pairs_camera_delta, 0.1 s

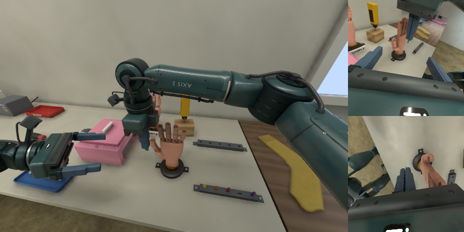R -87 85 397, 1 85 52, 17 -52 84, 1. L -212 96 366, 92 2 39, 32 50 -80, 110. Base. Camera 475, 0 -85 -53

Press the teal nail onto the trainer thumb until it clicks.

R: position x=+2 y=-16 z=+42 rotation rx=+0.4 ry=-0.2 rz=+0.2 grip=-1 | L: position x=+0 y=+0 z=+0 | base forward=+0 left=+0 turn_left=+0.0
